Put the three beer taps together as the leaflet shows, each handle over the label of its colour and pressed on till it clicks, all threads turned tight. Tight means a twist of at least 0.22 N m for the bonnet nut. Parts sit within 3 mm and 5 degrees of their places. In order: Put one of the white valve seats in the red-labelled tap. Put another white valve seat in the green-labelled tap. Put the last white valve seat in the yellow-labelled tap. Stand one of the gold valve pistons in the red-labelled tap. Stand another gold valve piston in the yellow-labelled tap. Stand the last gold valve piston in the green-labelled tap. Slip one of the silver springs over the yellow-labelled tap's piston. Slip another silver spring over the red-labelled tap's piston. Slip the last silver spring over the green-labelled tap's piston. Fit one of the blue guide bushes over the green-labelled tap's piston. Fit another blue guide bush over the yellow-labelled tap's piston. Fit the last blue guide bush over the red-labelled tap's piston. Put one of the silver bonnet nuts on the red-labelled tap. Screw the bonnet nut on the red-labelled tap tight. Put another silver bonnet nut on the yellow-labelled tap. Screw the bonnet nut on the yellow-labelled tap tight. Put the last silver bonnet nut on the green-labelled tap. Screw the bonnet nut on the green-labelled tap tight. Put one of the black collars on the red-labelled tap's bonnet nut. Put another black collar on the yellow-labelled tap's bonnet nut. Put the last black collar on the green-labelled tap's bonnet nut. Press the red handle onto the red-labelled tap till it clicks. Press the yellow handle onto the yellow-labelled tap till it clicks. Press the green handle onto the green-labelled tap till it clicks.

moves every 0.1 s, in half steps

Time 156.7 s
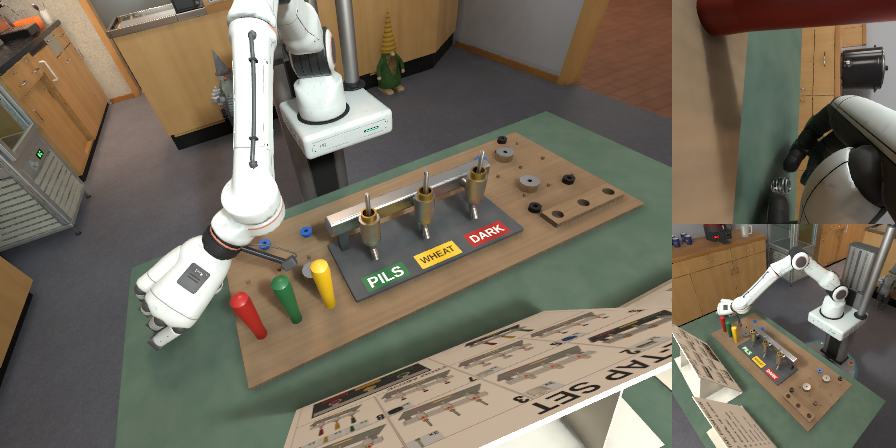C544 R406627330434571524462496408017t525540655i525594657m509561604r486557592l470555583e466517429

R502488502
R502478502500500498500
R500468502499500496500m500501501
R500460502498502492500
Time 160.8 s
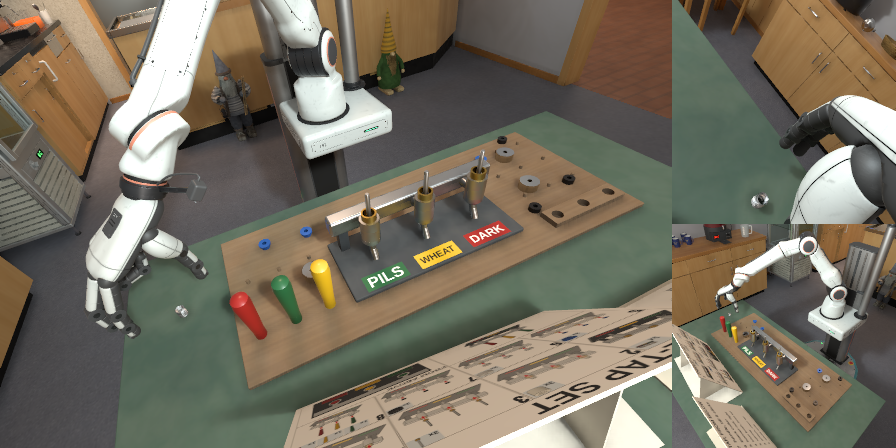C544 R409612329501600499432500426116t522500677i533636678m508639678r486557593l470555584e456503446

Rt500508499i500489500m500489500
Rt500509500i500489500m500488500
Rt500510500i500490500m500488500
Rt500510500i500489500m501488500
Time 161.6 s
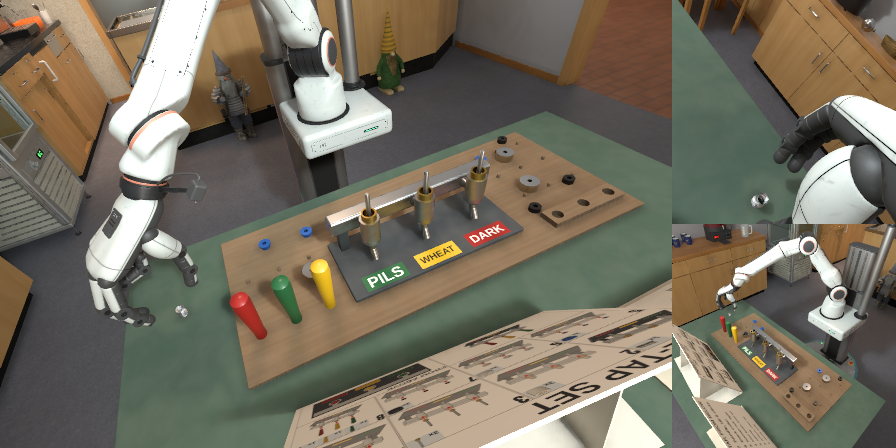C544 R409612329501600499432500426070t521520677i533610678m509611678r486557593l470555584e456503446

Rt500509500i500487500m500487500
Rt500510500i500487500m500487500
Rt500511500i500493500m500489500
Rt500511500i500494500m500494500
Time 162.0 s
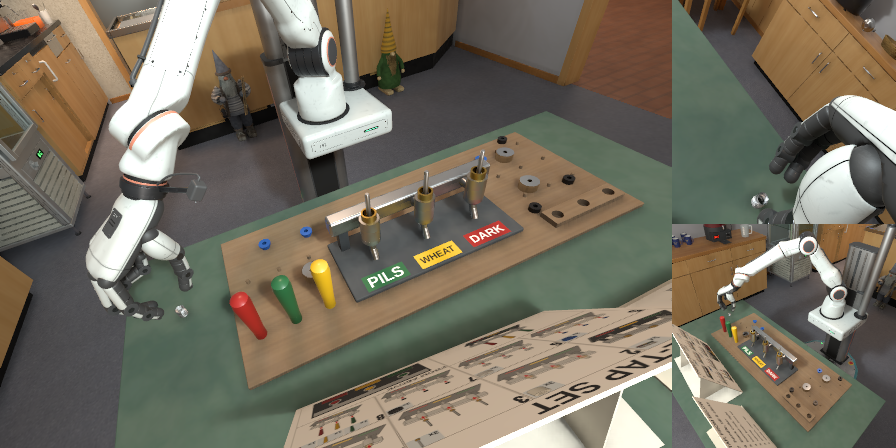C544 R409612329501600499432500426038t522534677i533593679m509593678r486557593l470555584e456503446

Rt500501499i500497499m500498499
Rt500504499i500495499m500496499r500501498l501501498
Rt500503500i500499500m500499500r500500501l500501500
Rt500503500r500500501
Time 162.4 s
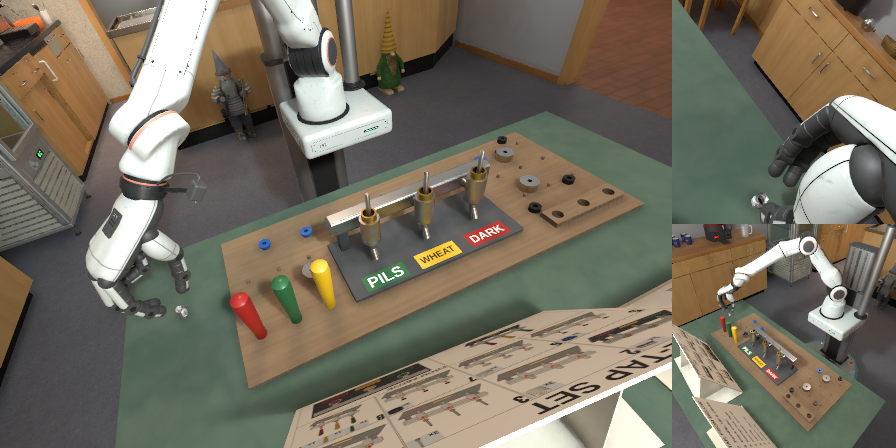C544 R409612329501600499432500426028t522540676i533589678m509589678r486557593l470556583e456503446

Rt500505499i500499499m500499499r500500497l500500498
Rt500503500i501500500m500501500r499500500l501500501
R501496504i500501500r500500501
hold
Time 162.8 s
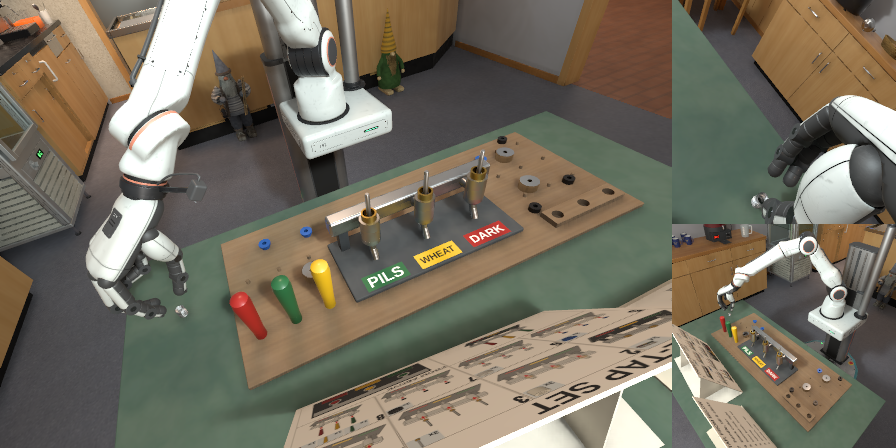C544 R409612329501600499432500426025t522543676i534589678m509589678r486557593l470556584e456503446

R500496502
R500496502
hold
R503498503
R503500503
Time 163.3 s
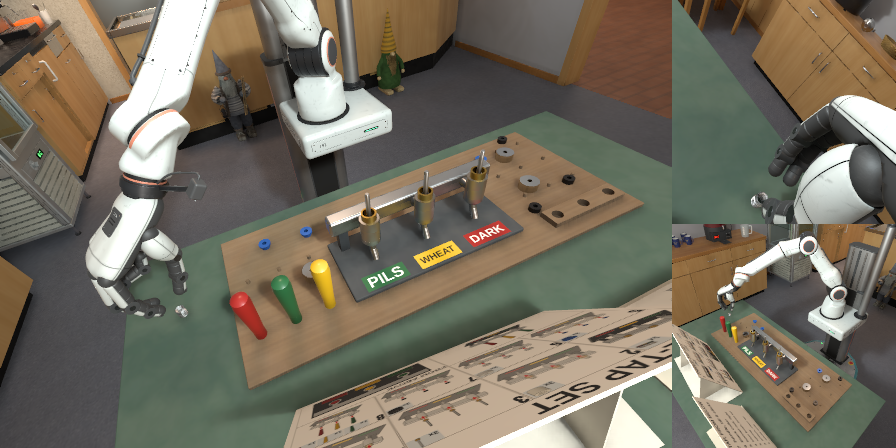C544 R409612330501600499432500426025t522544677i533590678m509590678r486557594l470556585e456503446

R503502503
hold
R502502502
hold
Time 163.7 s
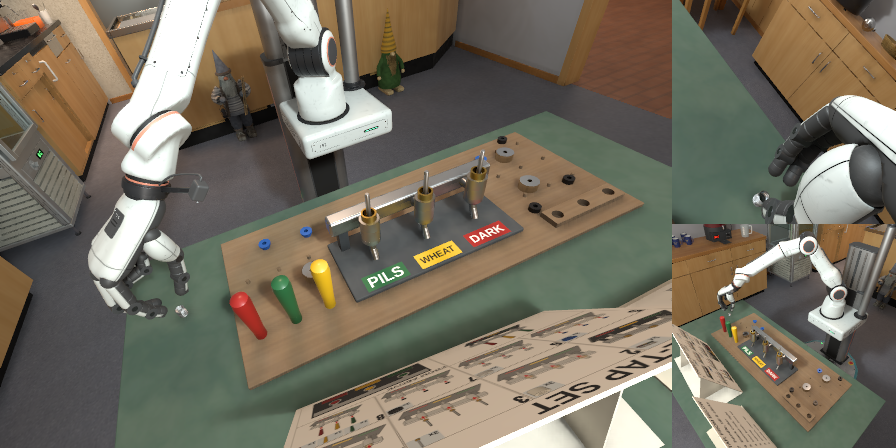C544 R409613330501600499432500426025t522544677i533590678m509590678r486557594l470556585e456503446

R501502504
R501500504
R501500504
R502500502
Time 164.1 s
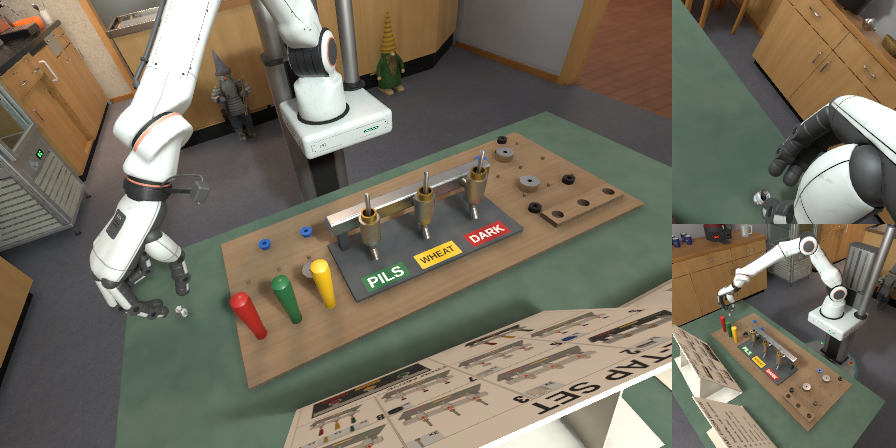C544 R409614330501600499432500426025t522544677i533590678m509590678r486557594l470556585e456503446

hold
R502500502
R501500504
R501500504
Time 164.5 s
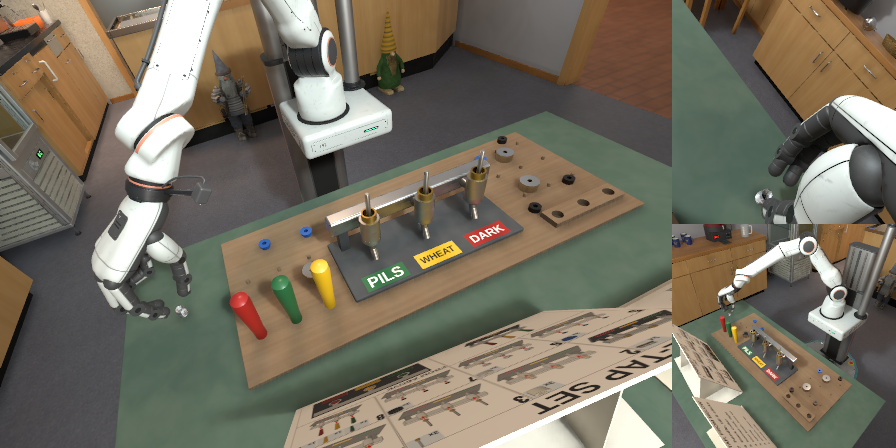C544 R409614330501600499432500426025t522544677i533590678m509590678r486557594l470556585e456503446

hold
hold
R500506502
R500518502
R502532502
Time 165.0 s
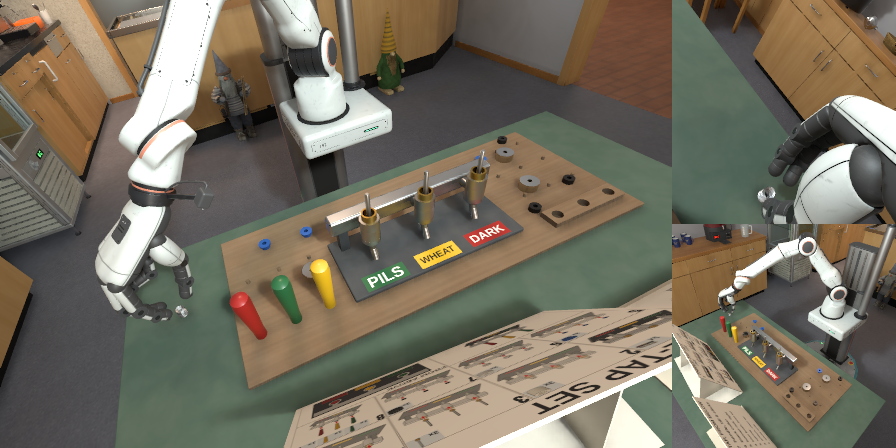C544 R409617330501600499432500426025t522544677i533590678m509590678r486557594l470556585e456504445

R502536502
R500528502
R500516502
R500504502
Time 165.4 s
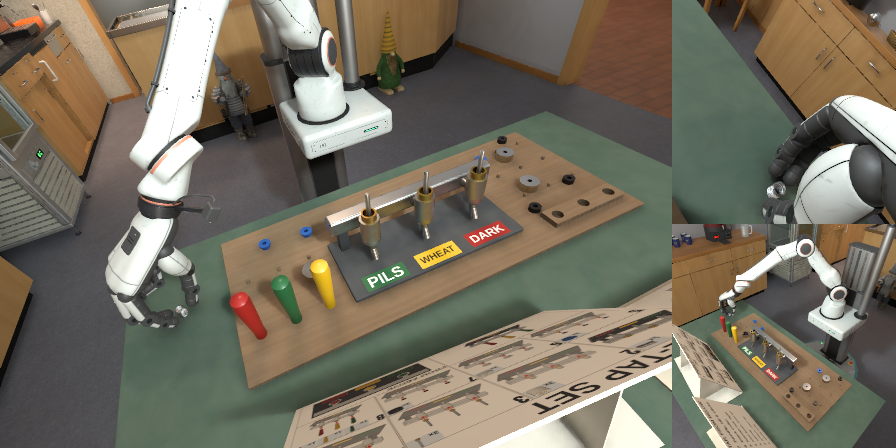C544 R409623330501600499432500426025t522544677i533590678m509590678r486557594l470556585e455506443

hold
hold
Rt499503500i500498500m500497500
Rt499505500i500495500m500495500
Rm500495500
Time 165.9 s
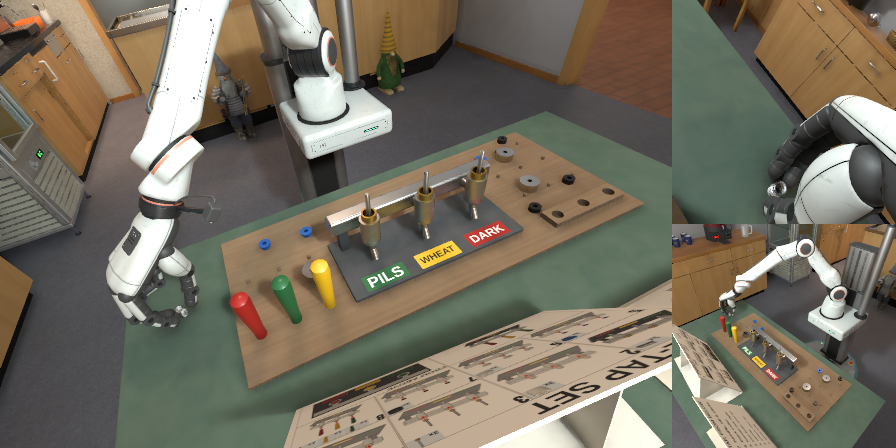C544 R409623330501600499432500426018t521547677i533587678m509586678r486557594l470556585e455506443

Rt500505500i500495500m500495500
Rt500505500i500495500m500495500
Ri500495500m500495500
Rt500499500i500495500m500499500
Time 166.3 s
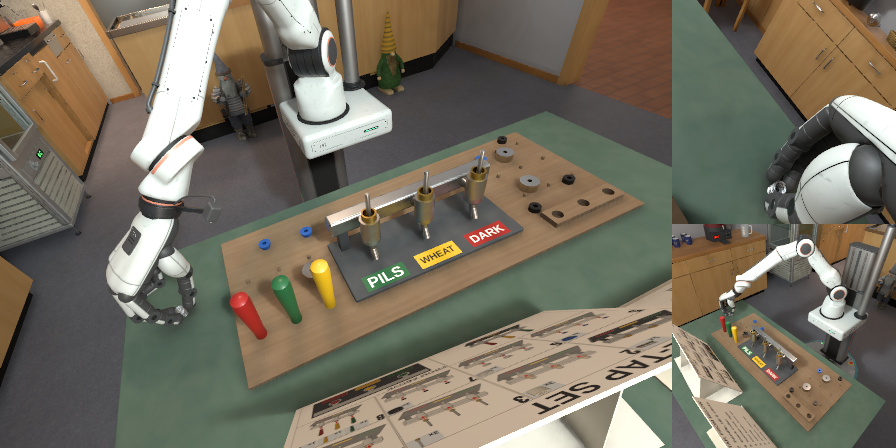C544 R409623330501600499432500426010t521551677i534581678m509582679r486557594l470556585e455506443

Rt500499500i500495500
Rt500502499i500499499m500498499
Rt500507498m500497499r500500498l500500498
Rr500500496l500500496
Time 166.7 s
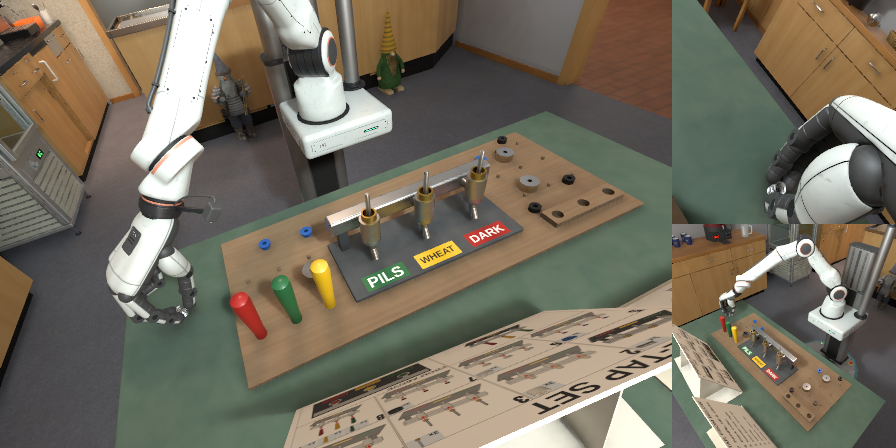C544 R409623330501600499432500426009t522551677i534580678m509582678r486557593l470556584e455506443

Ri500499500r500500496
Rt500504499r500500496l501501496
Rr500501497
Rr500501497l500501498
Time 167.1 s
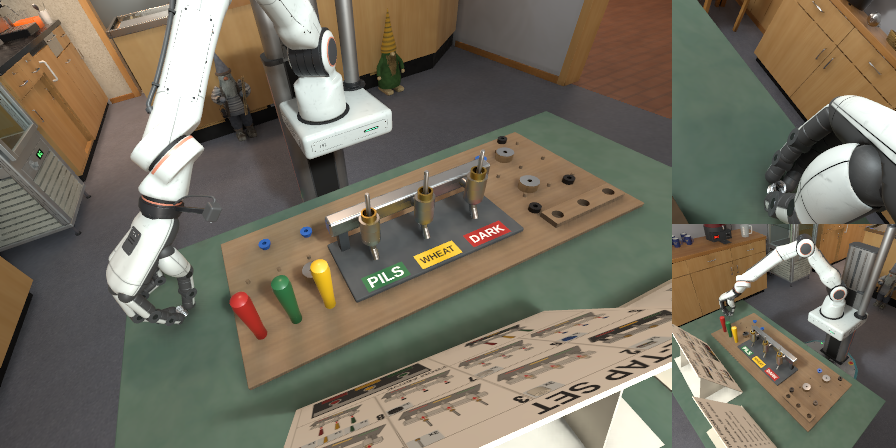C544 R409623330501600499432500426008t522551676i534580678m509582678r486557588l470557579e455506443

hold
R500486502
R507474503
R526464509500498500500
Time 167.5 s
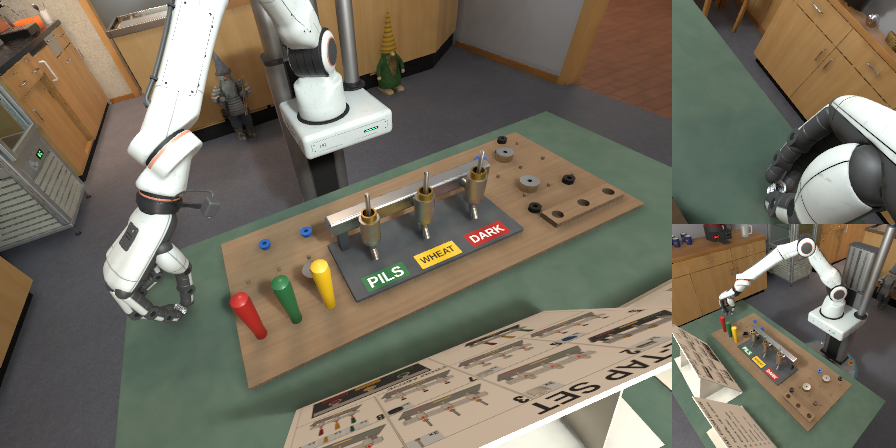C544 R410620330501600499432500426008t522551676i534580678m509582678r486558587l469557579e455505444

R550460514
R574454519500498502500
R587450522500498502500
R593448523500496500500
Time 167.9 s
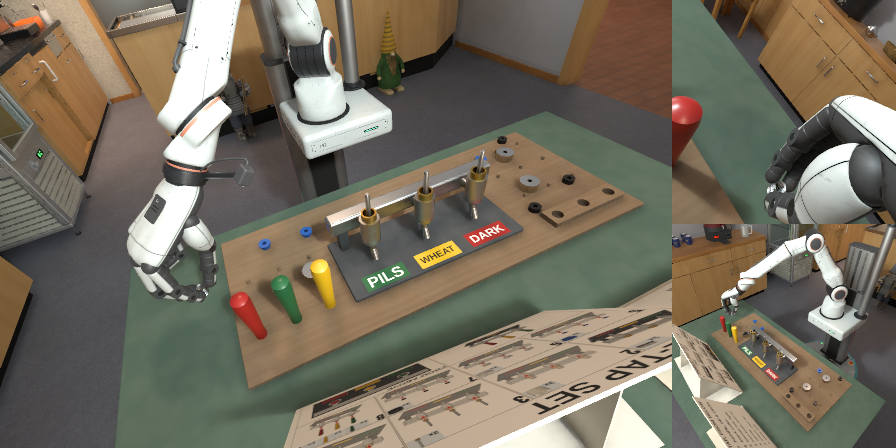C544 R424611333500600498434499425008t522551676i534580678m509582678r486558587l469557579e462498451

R593450523
R593452523502498498500
R593450523
R593450523502498498500
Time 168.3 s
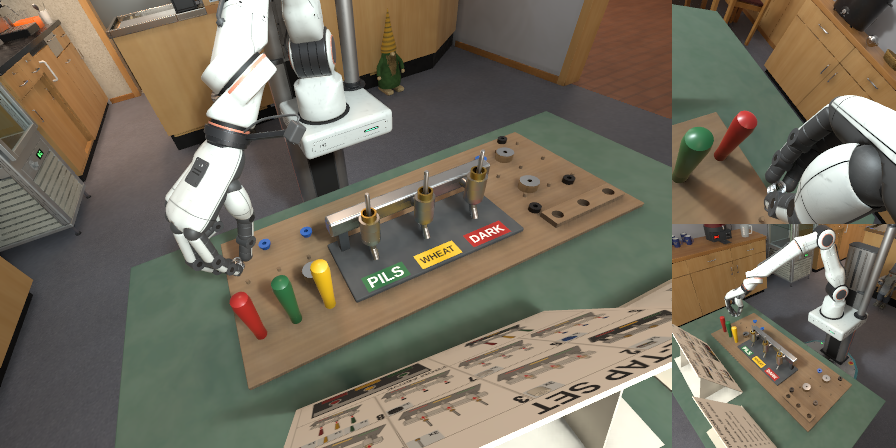C544 R447599339500600498435498424008t522551676i534580678m509582678r486558587l469557579e470492461

R593450523502496500500
R593450523504496499500
R593448523
R593450523502496498500
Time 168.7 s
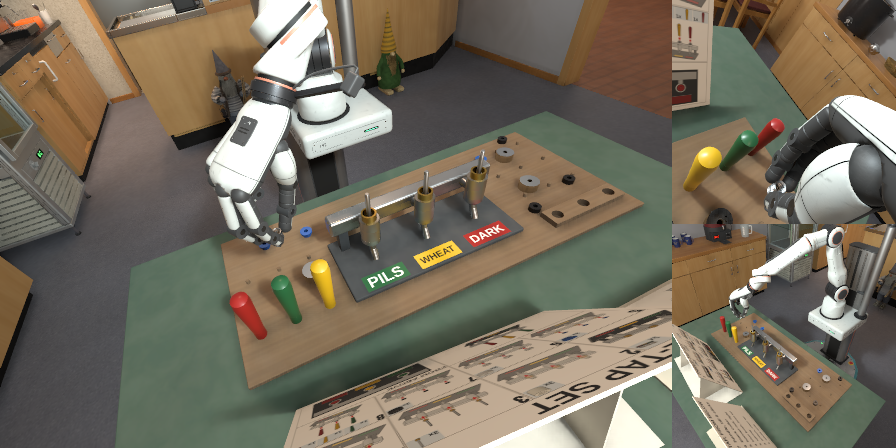C544 R465590343500600498436498423008t522551676i534580678m509582678r486558587l469557579e475489469

R595450522
R593450521
R593450521502498498500
R591450521502496498500
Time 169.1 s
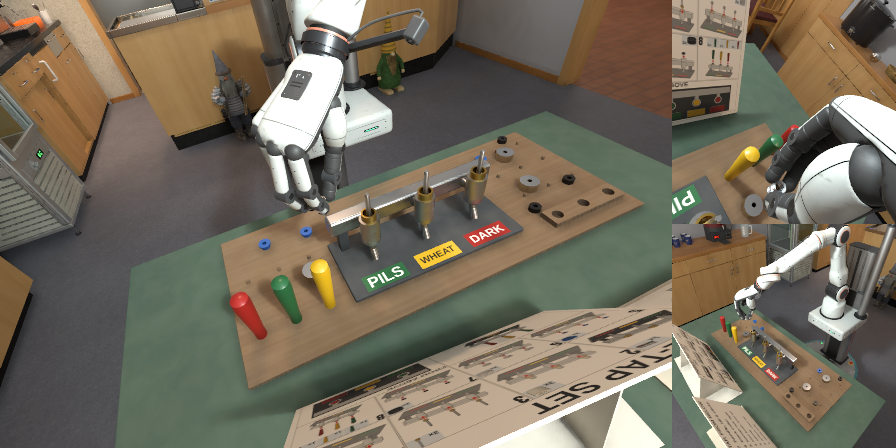C544 R487578348500600498438498422008t522551676i534580678m509582678r486558587l469557579e479487475

R586456520
R573470517
R558488514503498497500
R532504507
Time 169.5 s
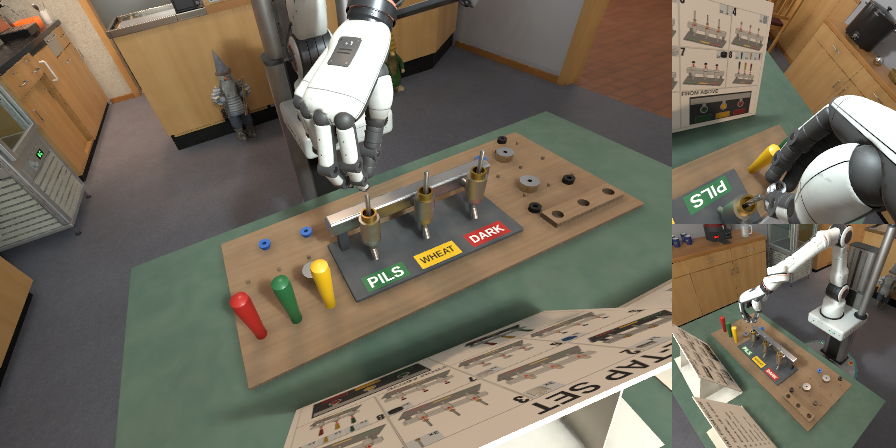C544 R501573351500600499439499421008t522551676i534580678m509582678r486558587l469557579e482487476

R511512504
R500510502
hold
hold
hold
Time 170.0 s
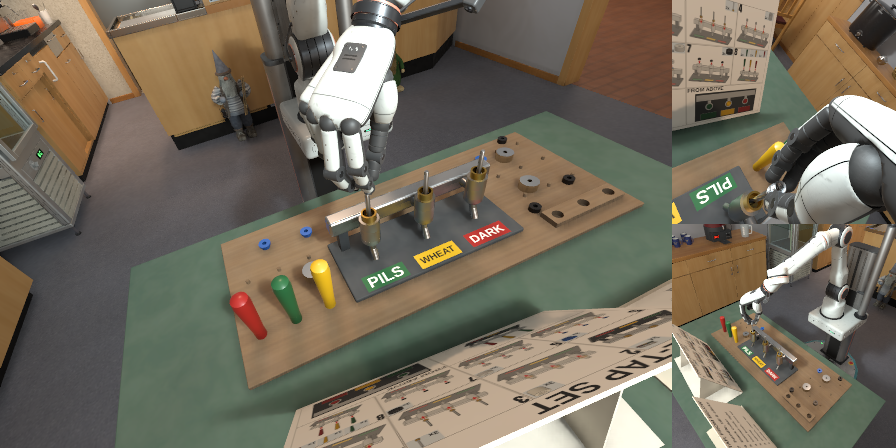C544 R503575352501600499439500421008t522551676i534580678m509582678r486558587l469557579e482487475

hold
hold
hold
R496498501
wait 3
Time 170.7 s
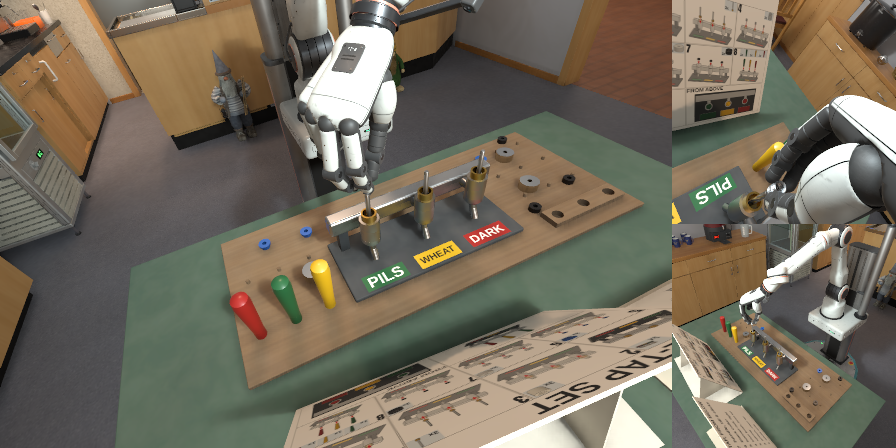C544 R503575352501600499439500421008t522551676i534580678m509582678r486558587l469557579e482487475

R500502502
R500508502
R500514502
R498520500
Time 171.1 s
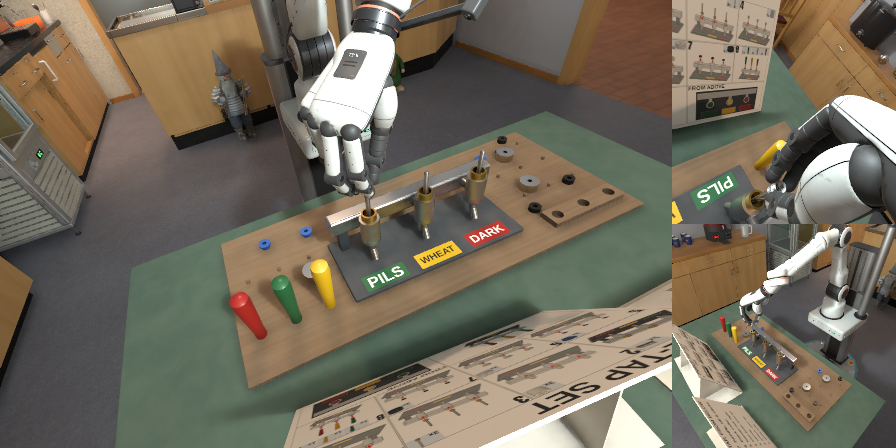C544 R503578352501600499439500421008t522551676i534580678m509582678r486558587l469557579e482488475

R498532500
R498540502
R498540502498500500500
R498534502
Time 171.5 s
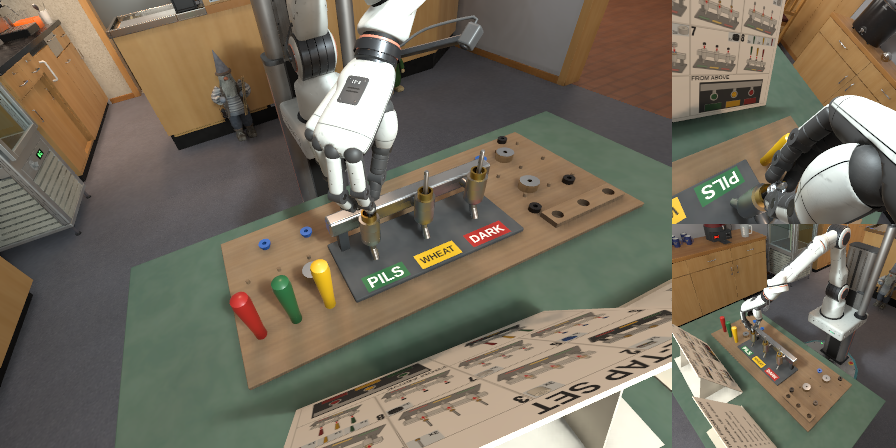C544 R503586351501600499439500421008t522551676i534580678m509582678r486558587l469557579e483488473

R498522502
R500510502t499503500
R500502502500500500500t500501500i500499500m500499500
R498500502t500499500i500501500m500501500
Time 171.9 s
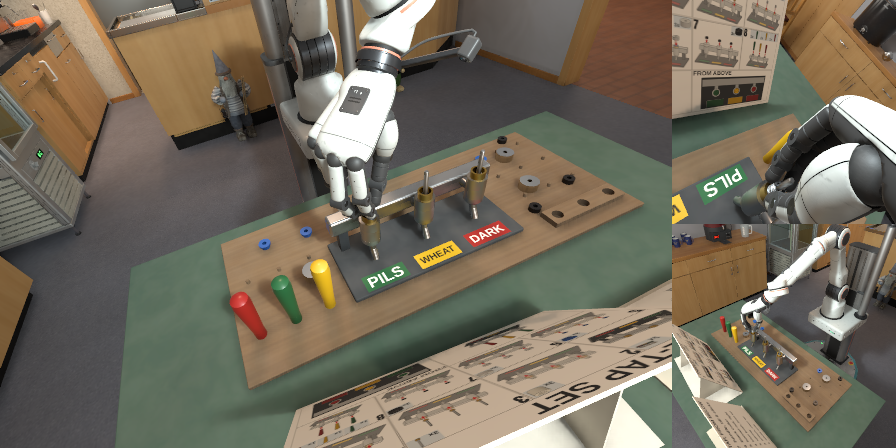C544 R503589351501600499439500421009t522551677i534580678m509582679r486558587l469557579e483489472

Ri500502500m500502500
Rt500498500i500503500m500502500
Rt500497500i500503500m500503500
Rt500495500i500506500m500505500r500500501l500500501
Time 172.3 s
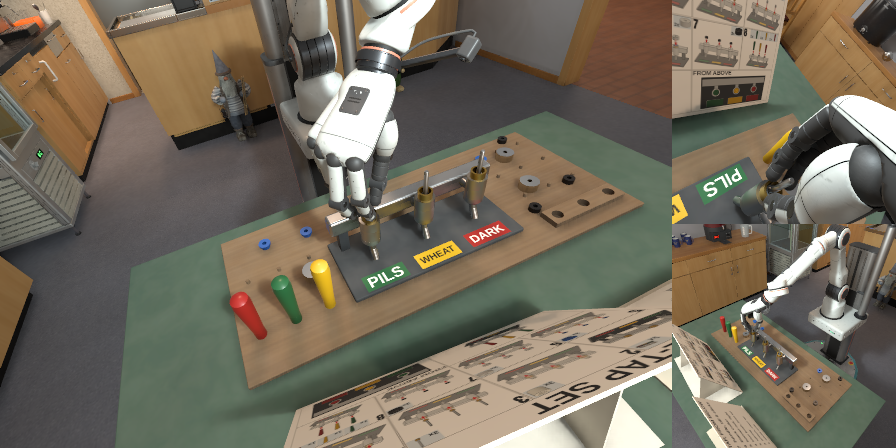C544 R503589352501600499439500421015t522548677i534583678m509585678r486558587l469557579e483489472

Rt500497500m500504500r500500503l500500502
hold
Rr500500503l500500502
Rm500499499r499500503l500500502
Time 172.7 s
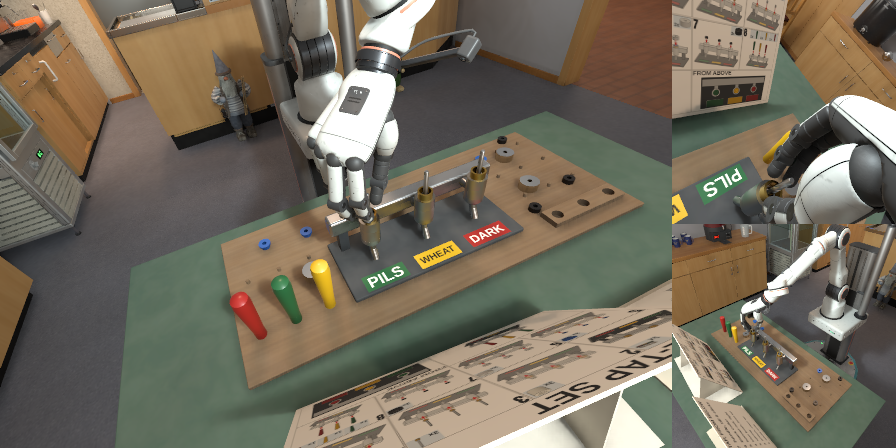C544 R503589352501600499439500421021t522546677i534587678m509588679r486558590l469557581e483489472

Rl500500502
Rr500500503
Rl501499501
Rl501499501
R498496500t500497500i500502500m500503500l501499501
R498488500t500495500i500505500m500505500l501499501
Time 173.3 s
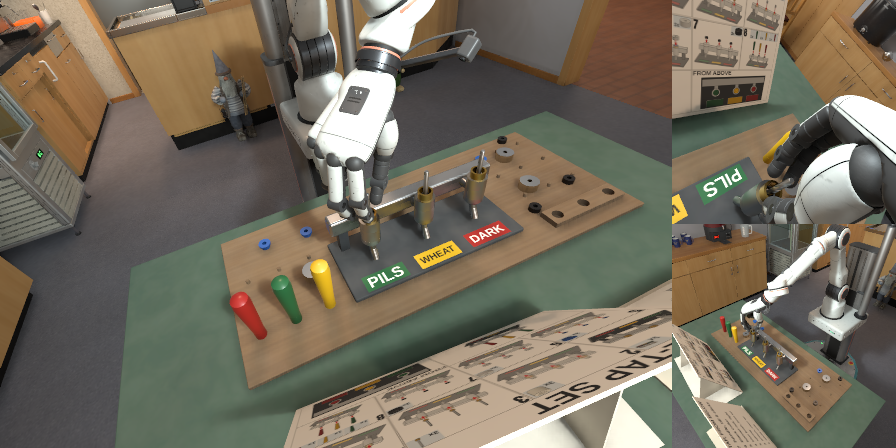C544 R503589351501600499439500420021t522545677i534588678m509588678r486557594l470556584e483489472

R498476502
R498458502
R495448505500498500500
R470474521500494500500
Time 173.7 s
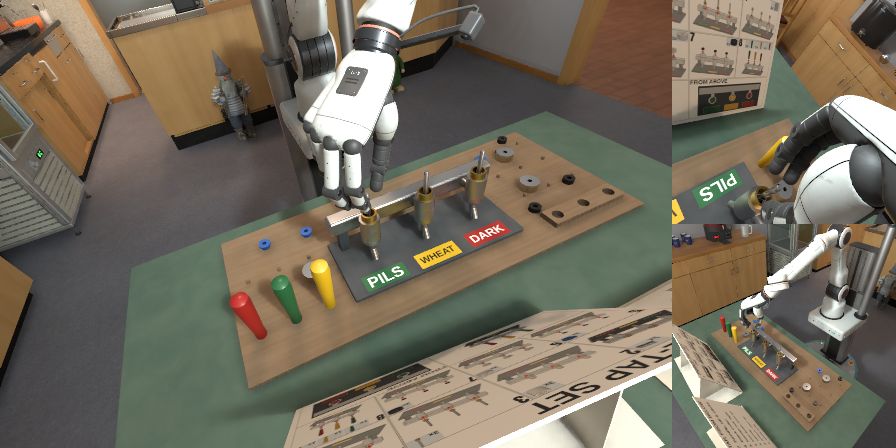C544 R502581352501600499440500420030t521541677i534592678m509592678r486557594l470555584e482488474

R441508537500490500500
R428532546500488500500
R426538547500488500500
R428542546500490500500
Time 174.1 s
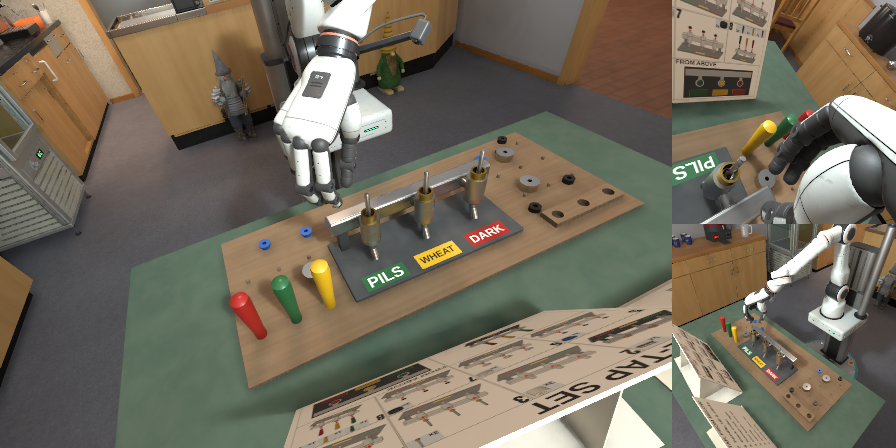C544 R489586360501600499447500415030t521541677i534592678m509592678r486557594l470555584e477485485

R430542546500490500500
R434546543500488500500
R437554540500490500500
R448562534500492502500
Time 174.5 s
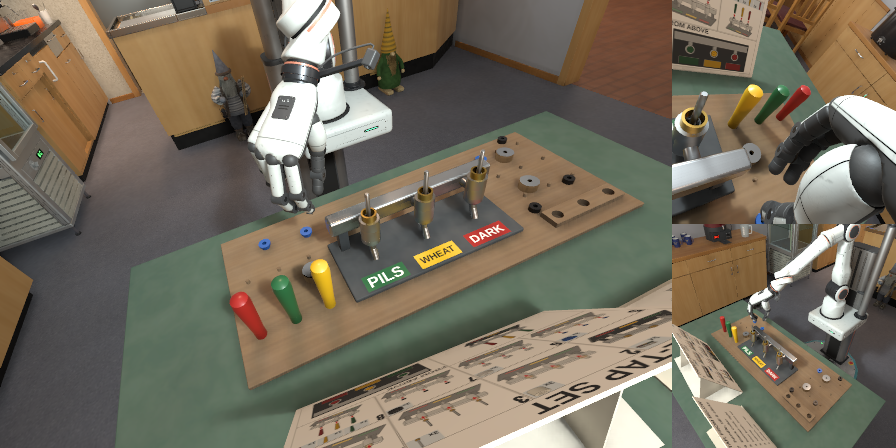C544 R474597369501600499454500411030t521541677i534592678m509592678r486557594l470555584e474484492

R457566528500494502500
R471562519500496500500
R484552512498498500500
R495534505
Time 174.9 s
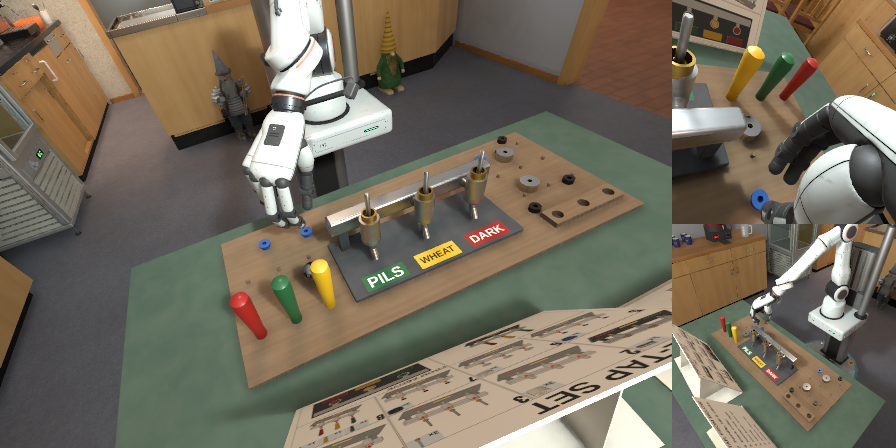C544 R467610373501600499458500409031t521541677i534592678m509592678r486557594l470555584e474484489

R498520502500500502500
R500508502
R500502502500500500500
hold
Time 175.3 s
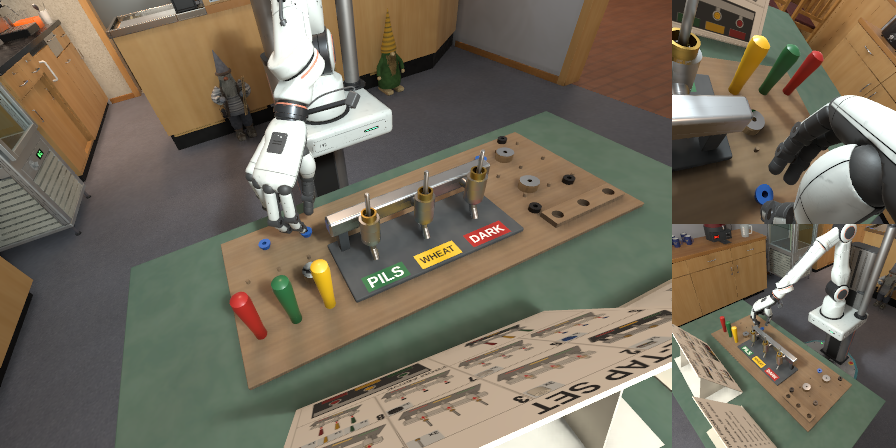C544 R467613374501600499458500409030t521541677i534592678m509592678r486557594l470555584e474485487

hold
R500508500
R500518500
R498530500
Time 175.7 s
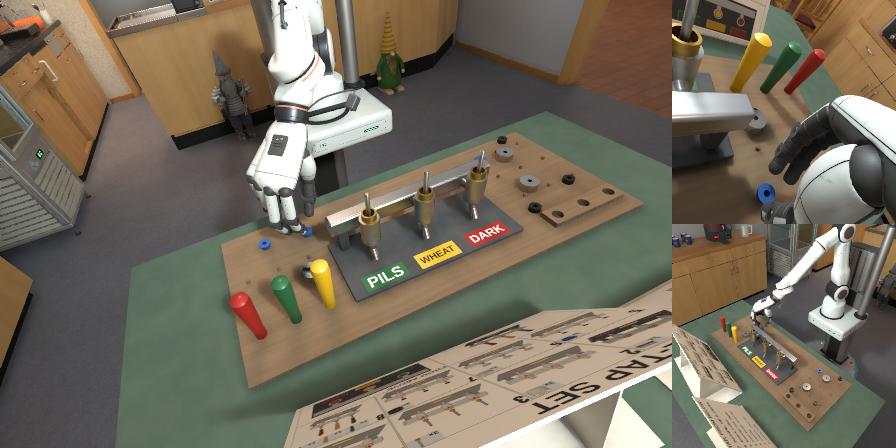C544 R467615374501600499458500409030t521541677i534592678m509592678r486557594l470555584e474485485

R498536500
R500530500
R500516500
R500506500
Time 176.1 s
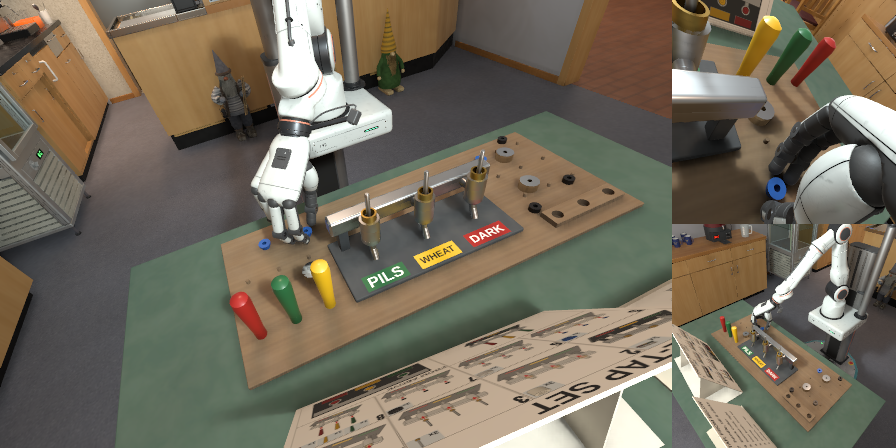C544 R467621373501600499458500409030t521541677i534592678m509592678r486557594l470555584e474486480

hold
hold
Rt500505500i500497500m500498500
Rt500507500i500495500m500496500
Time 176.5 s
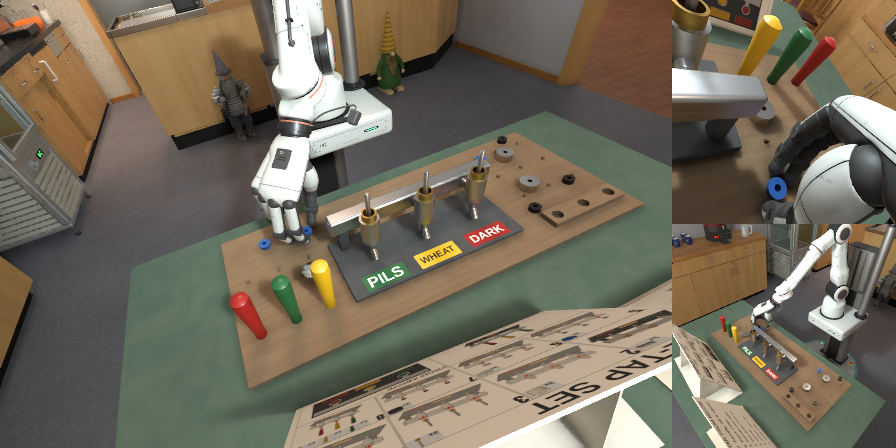C544 R467622373501600499458500409029t521541677i534591678m509591678r486557594l470555584e474486480

Ri500495500m500496500
Rt500508499i500495500m500495500
Rt500508499i500495500m500495500
Ri500494500m500495500
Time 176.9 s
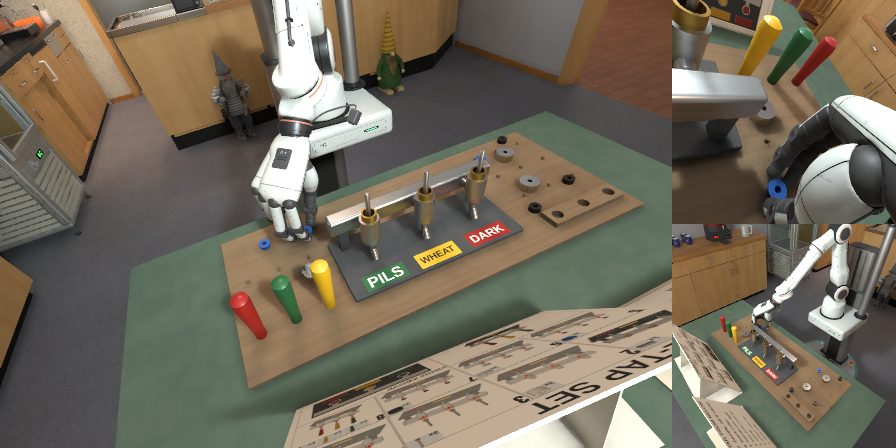C544 R467621373501600500458500409019t521545677i534585678m509585678r486557594l470555584e474486480

Rt500502499i499499500m500499500
Rt501506498i499498499m500499499r500500499l500500499
Rt501508498r500500496l500500497
Ri500497499l501500496
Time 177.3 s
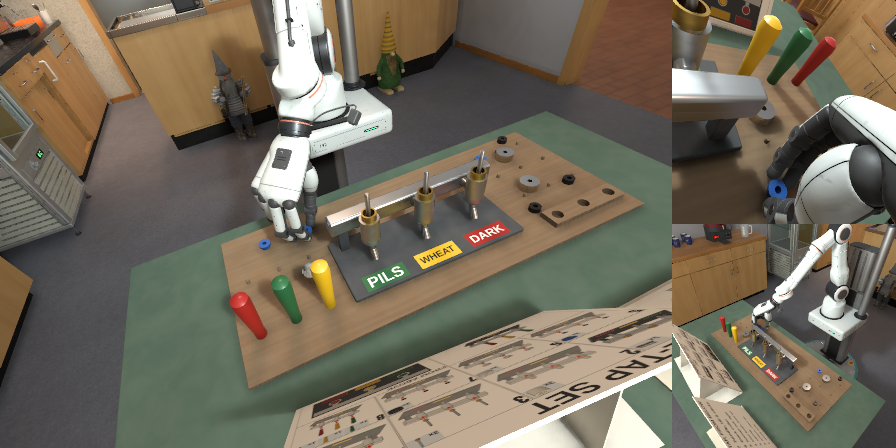C544 R467622373501600499458500409018t521546677i534585678m509585678r486557592l470555582e474486480

Rr500500496l501501496
Rm499498499r500500496l501501496
hold
R498498500i499497499r499501496l500501497
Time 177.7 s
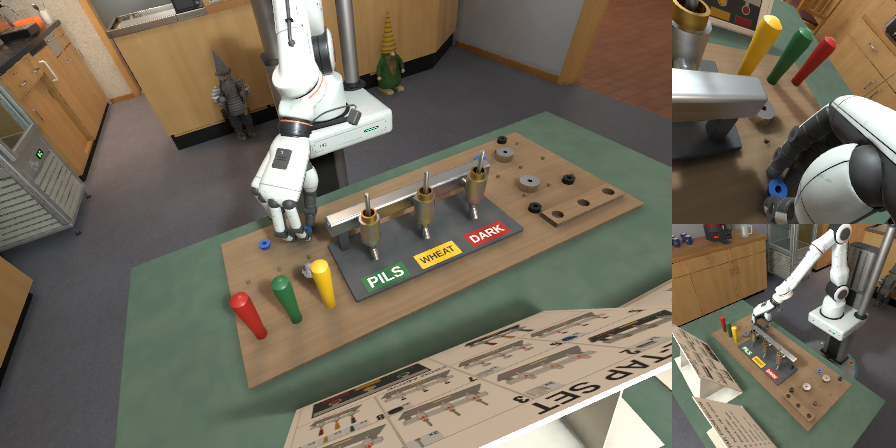C544 R467622373501600500458500409017t521546677i534585678m508585677r486557587l470556578e474486480

R498490500
R500476500
R502456498t500505499r500502498
R505438497
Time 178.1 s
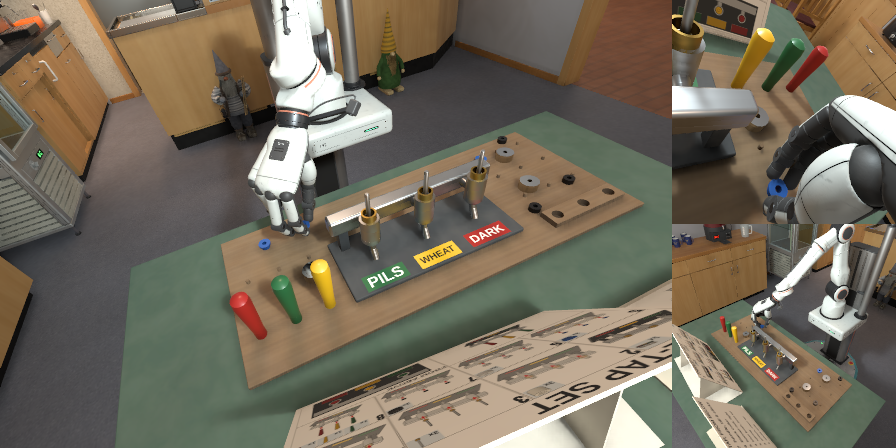C544 R467615373501600499458499409017t521547677i534585678m508585677r486559584l470557576e474485484

R514422491
R524414487
R536414478
R547418471
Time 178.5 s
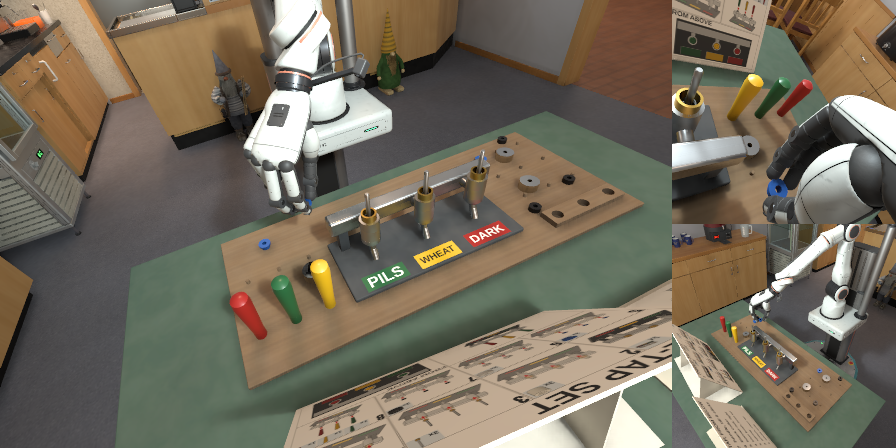C544 R473597369500600498458499409017t521547677i534585678m508585677r486560584l470557576e474484493

R556426465
R561434462
R565440459
R566444457
